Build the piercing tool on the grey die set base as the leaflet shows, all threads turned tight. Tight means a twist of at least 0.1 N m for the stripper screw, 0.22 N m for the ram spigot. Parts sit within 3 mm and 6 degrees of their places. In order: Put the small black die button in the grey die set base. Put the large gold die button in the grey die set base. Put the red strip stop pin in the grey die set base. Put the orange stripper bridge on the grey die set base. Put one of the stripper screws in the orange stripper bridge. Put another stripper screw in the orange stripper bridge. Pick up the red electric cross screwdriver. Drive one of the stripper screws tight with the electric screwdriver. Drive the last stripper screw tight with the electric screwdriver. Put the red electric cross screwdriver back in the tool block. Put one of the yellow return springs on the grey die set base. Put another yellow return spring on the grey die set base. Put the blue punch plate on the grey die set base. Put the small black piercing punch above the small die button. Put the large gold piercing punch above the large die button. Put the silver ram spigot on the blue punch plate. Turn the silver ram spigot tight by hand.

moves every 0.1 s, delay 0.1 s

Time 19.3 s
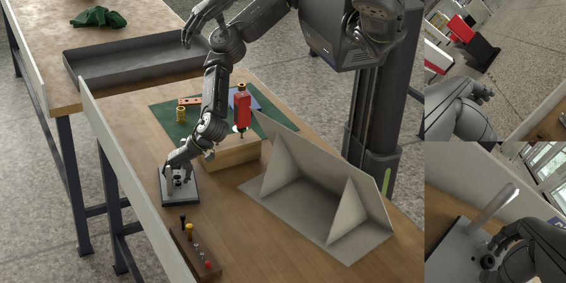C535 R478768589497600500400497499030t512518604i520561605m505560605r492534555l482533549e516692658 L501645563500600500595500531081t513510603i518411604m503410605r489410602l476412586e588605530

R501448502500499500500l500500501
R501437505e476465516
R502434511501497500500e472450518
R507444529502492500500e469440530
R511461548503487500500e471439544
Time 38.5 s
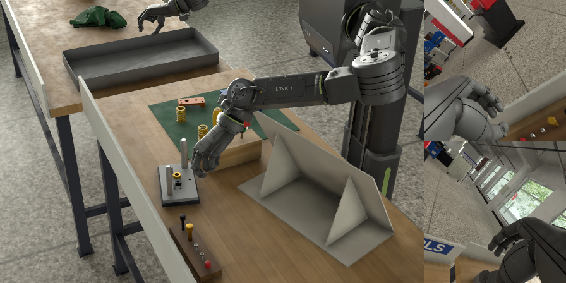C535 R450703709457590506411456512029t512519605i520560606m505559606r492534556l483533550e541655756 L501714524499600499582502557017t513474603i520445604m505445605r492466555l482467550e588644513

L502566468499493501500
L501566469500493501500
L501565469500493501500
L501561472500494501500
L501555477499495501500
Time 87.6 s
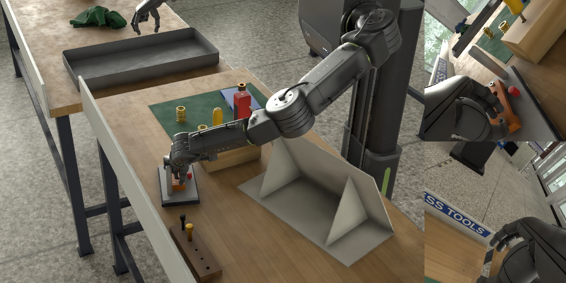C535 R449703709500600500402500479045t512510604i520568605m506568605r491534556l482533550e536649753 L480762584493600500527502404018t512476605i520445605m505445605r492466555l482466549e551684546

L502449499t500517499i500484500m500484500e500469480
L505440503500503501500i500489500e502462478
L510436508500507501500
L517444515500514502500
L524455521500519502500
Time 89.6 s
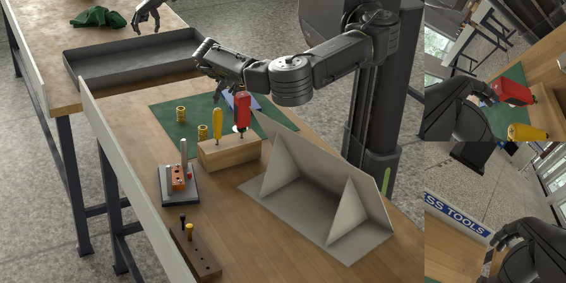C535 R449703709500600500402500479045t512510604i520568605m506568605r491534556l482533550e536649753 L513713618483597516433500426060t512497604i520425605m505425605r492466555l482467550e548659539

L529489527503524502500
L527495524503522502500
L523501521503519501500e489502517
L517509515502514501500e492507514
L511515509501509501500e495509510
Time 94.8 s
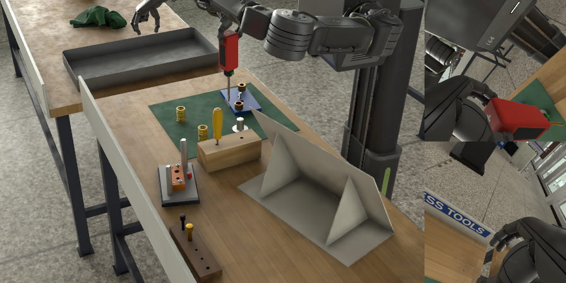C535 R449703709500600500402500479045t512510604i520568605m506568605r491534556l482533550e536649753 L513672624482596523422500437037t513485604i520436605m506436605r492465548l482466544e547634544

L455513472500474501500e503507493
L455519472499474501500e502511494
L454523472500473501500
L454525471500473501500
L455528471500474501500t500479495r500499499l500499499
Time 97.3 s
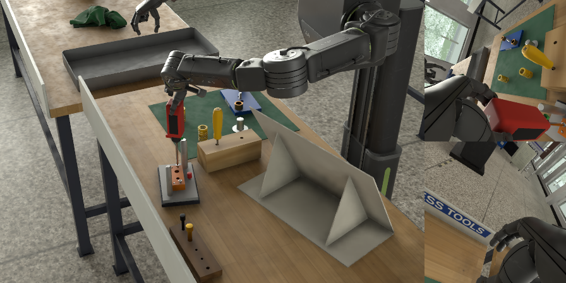C535 R449703709500600500402500479045t512510604i520568605m506568605r491534556l482533550e536649753 L477714602471595506479500402037t512485604i520436605m506436605r492464547l482465543e546656541

hold
L502501499t503470491i499515497m499516495
L502502499t504463486i498519495m499519493
L502503499t504462485i498520495m499520493r500499500
L501504499
L501505499t505462485m499520493
L501506499
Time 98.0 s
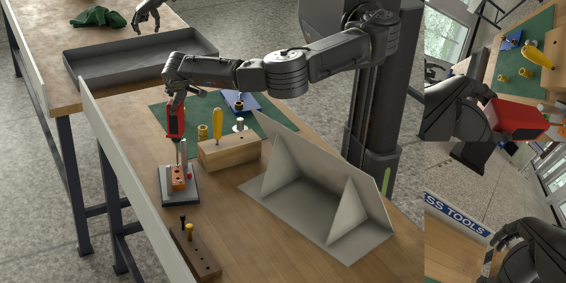C535 R449703709500600500402500479045t512510604i520568605m506568605r491534556l482533550e536649753 L478714602470595506479500402036t512485604i520437605m506436605r492464547l482465543e546656541

L501507499
L501508499
L501508499
hold
hold
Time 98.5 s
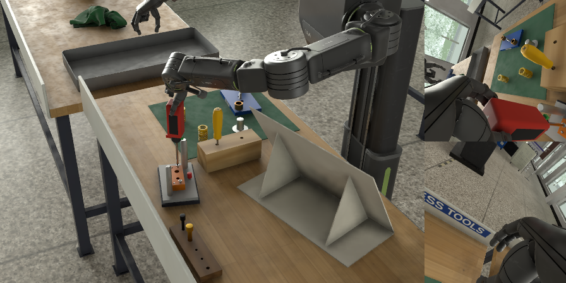C535 R449703709500600500402500479045t512510604i520568605m506568605r491534556l482533550e536649753 L478715602470595507479500402036t511484604i520437605m505436605r492464547l482465543e546657541

hold
hold
hold
hold
Lt507462485
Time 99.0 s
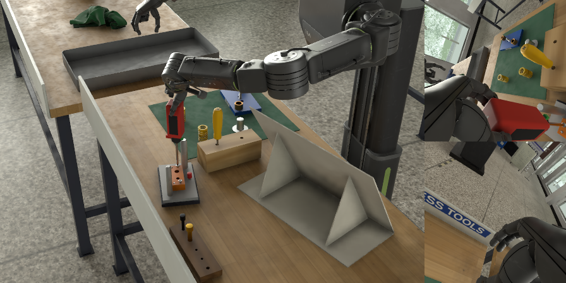C535 R449703709500600500402500479045t512510604i520568605m506568605r491534556l482533550e536649753 L478715602470595507479500402036t511484604i520437605m505436605r492464547l482465543e546657541

hold
hold
hold
hold
hold
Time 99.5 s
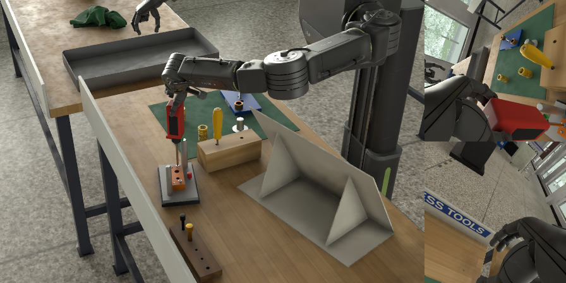C535 R449703709500600500402500479045t512510604i520568605m506568605r491534556l482533550e536649753 L478715602470595507479500402036t511485604i520437605m505436605r492464547l482465543e546657541

hold
hold
hold
hold
hold
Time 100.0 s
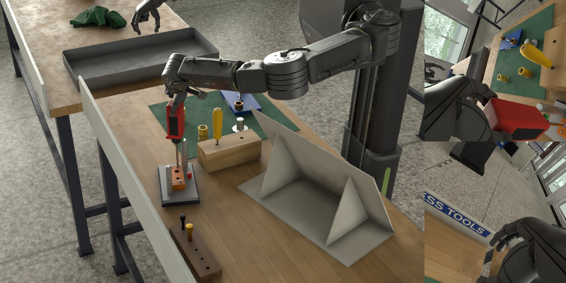C535 R449703709500600500402500479045t512510604i520568605m506568605r491534556l482533550e536649753 L478715602470595506479500402036t512485604i520437605m505436605r492464547l482465543e546657541

hold
hold
Lt507462484i498520495
hold
hold
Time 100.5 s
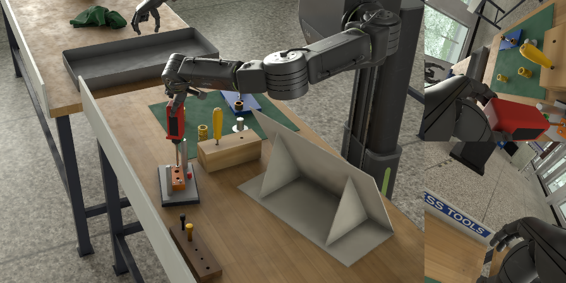C535 R449703709500600500402500479045t512510604i520568605m506568605r491534556l482533550e536649753 L478716602470595506479500402036t512485604i520436605m505436605r492464547l482465543e546657541

hold
hold
hold
hold
hold
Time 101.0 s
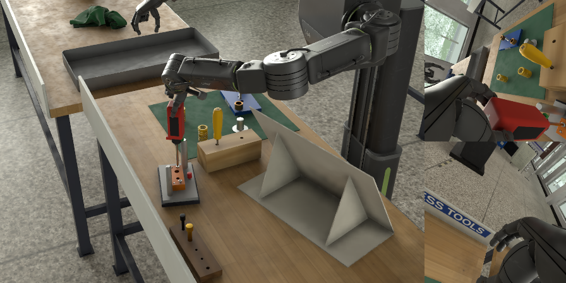C535 R449703709500600500402500479045t512510604i520568605m506568605r491534556l482533550e536649753 L478716602470595506479500402036t515484604i519436605m505437605r492464547l482465543e546657541

Lt497463485i499523494m500517494
Lt487464486i501524493m500514495
Lt481465487i502525493
Lt480464486
Lt478464486
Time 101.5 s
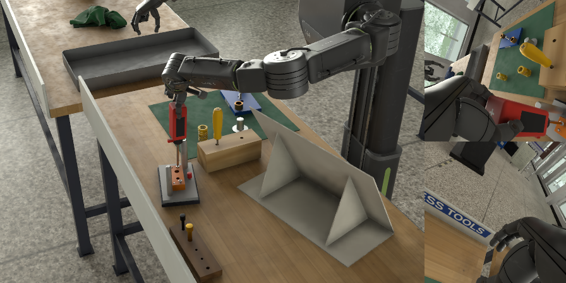C535 R449703709500600500402500479045t512510604i520568605m506568605r491534556l482533550e536649753 L477715602470595505481499402031t531482602i517435606m503442605r492464547l482465543e546657541

Li501524493m501511495
L502500501i502523494
L502497501501502500500
L502495502502496500500
L502495502502489501500e504492494
L503495502502483501500e504488493
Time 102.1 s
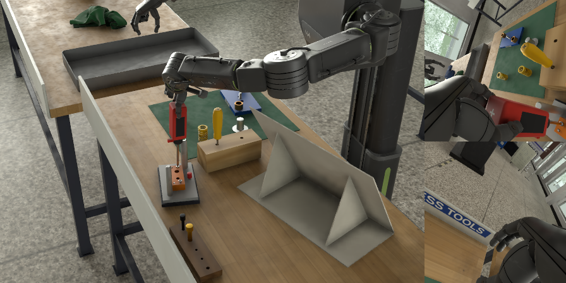C535 R449703709500600500402500479045t512510604i520568605m506568605r491534556l482533550e536649753 L477715602471596504483499401032t530482602i518434606m504442605r492464547l482465543e546656541

L503495502501480501500t480463485m501513494e503484495
L503494502501479501500e503479497
L502493502501479501500e501477500
L502492502501479501500t485462484i499522494
L502491502501480500500
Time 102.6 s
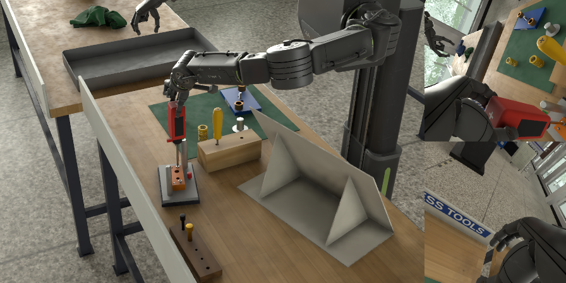C535 R449703709500600500402500479045t512510604i520568605m506568605r491534556l482533550e536649753 L477715602470595496511499401035t520484604i521435606m505438606r492464547l482465543e548649539

L503491501501485500500t499462485i497523494m499519492
hold
hold
hold
hold
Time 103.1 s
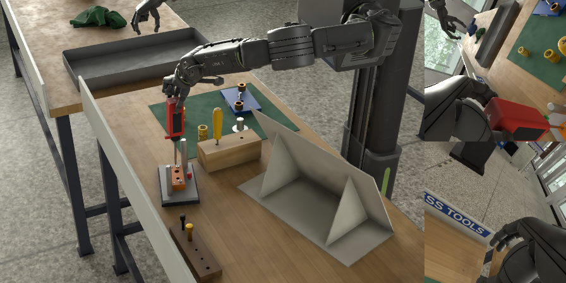C535 R449703709500600500402500479045t512510604i520568605m506568605r491534556l482533550e536649753 L478713603471595491530501405036t514485604i521436606m504437605r492464547l482465543e548640540

hold
L502489498500501500500t503466488i498518495m500517494
L503478494500502500500t502469490i498516496m500515495
L505474480500507501500t501472492i498515497m500514496
L507478463500513501500t501473493i499514497m500513496e520516474
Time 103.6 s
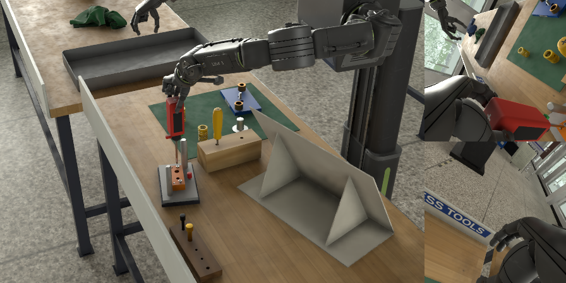C535 R449703709500600500402500479045t512510604i520568605m506568605r491534556l482533550e536649753 L477711602471595492530500405036t514485604i520436606m505437605r492464547l482465543e549640539

L507491452501517501500t501475493i499513497m500512496e523527471
L507503450501517501500e518530477
L506514461501513500500t501476494i499512498m500511497e512529485
L504518475500509500500t500477494e506522493
L503514488e501515498
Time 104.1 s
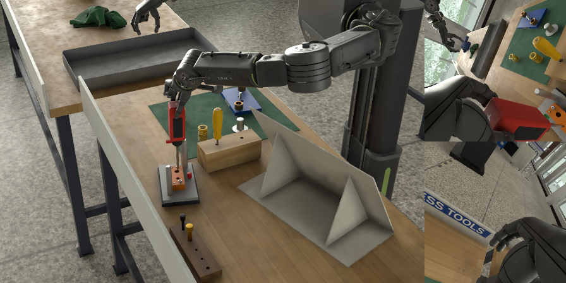C535 R449703709500600500402500479045t512510604i520568605m506568605r491534556l482533550e536649753 L479708587469595498511501401036t514486605i520436606m505437605r492464547l482465543e556648530

L502508496e499506501
hold
hold
hold
hold
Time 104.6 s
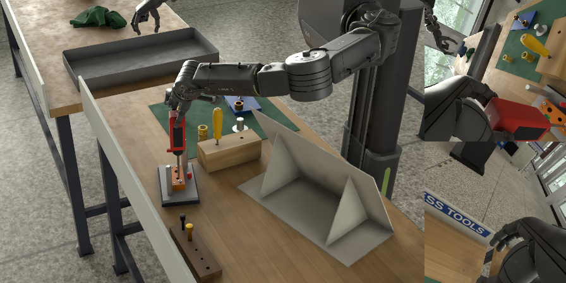C535 R449703709500600500402500479045t512510604i520568605m506568605r491534556l482533550e536649753 L480712584469595499507501400037t514485604i520436606m505437606r492464547l482465543e557651529

L504500500
L506501501
L506502501
L505503501
L503503500
L502503499
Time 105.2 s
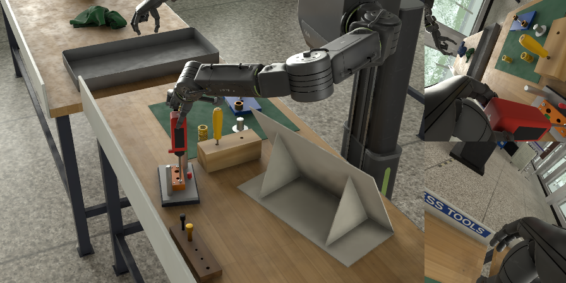C535 R449703709500600500402500479045t512510604i520568605m506568605r491534556l482533550e536649753 L481713584469595499507501400037t514485604i520436606m505437606r492464547l482465543e557652529

hold
Lt501478495i499511498m500511497
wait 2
L502501500t502468489i498516496m499515495
L502502500t503461485i498520495m499519493
L502503500t504460484i498521495m499520493
L501504499
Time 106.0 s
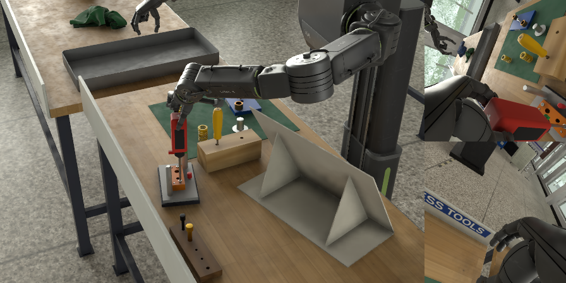C535 R449703709500600500402500479045t512510604i520568605m506568605r491534556l482533550e536649753 L481714584469595499507501400036t513485604i520436606m505437605r492464547l482465543e557652529

L501505499
L501506499
L501507499
L501508499
hold
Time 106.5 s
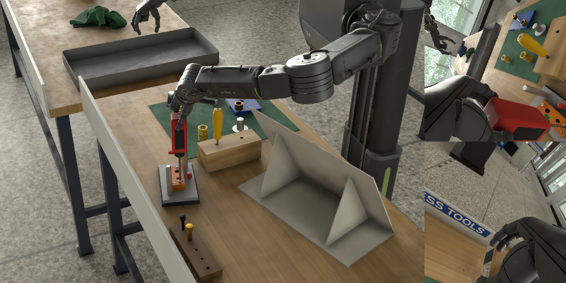C535 R449703709500600500402500479045t512510604i520568605m506568605r491534556l482533550e536649753 L481714584469595499507501400036t513485604i521436606m505437605r492464547l482465543e557653529

hold
hold
hold
hold
hold
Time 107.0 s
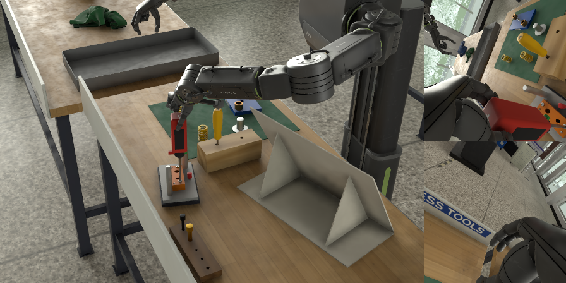C535 R449703709500600500402500479045t512510604i520568605m506568605r491534556l482533550e536649753 L481715585469595499507501400036t512485604i521436606m505437605r492464547l482465543e557653529

hold
hold
hold
Lt506461484i497521494
hold
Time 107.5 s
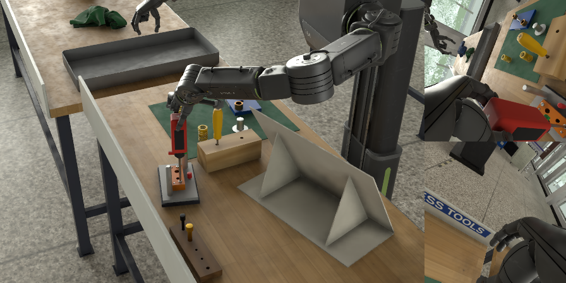C535 R449703709500600500402500479045t512510604i520568605m506568605r491534556l482533550e536649753 L481715585469595499507501400036t513485604i521436606m505437605r492464547l482465543e557653529

hold
hold
hold
hold
hold
